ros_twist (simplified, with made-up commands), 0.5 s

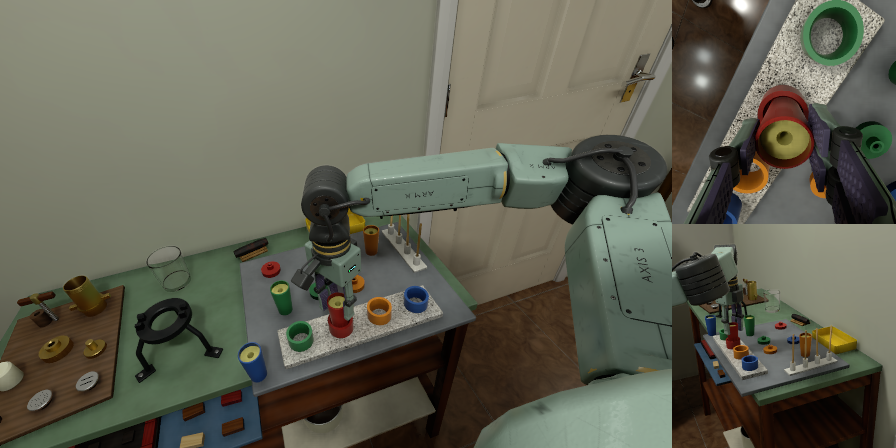R 588 239 103, 0 0 -100, 67 74 0, 39. Base. Camera 184 201 596, 80 6 -60, 1 -100 -8

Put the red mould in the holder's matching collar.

twist: {linear: {x: 0.000, y: 0.000, z: -0.018}, angular: {x: 0.00, y: 0.00, z: 0.00}}
gripper: {position: 0.049}
cmd_vel: {linear: {x: 0.000, y: 0.000}, angular: {z: 0.000}}
